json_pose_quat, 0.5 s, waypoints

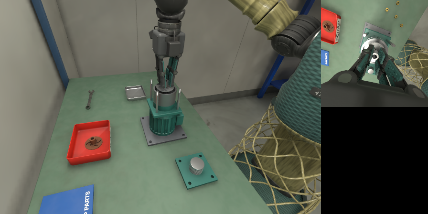R 643 -257 992, -1 0 -100, -99 10 0, 15. Camera 869 151 1234, -37 -70 -61, -90 43 5
{"arm": {"position": [0.643, -0.257, 0.992], "rotation": [0.003, 0.670, -0.742, 0.000], "gripper": 0.015}}

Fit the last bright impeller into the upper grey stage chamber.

{"arm": {"position": [0.644, -0.257, 0.982], "rotation": [0.003, 0.685, -0.728, 0.000], "gripper": 0.000}}
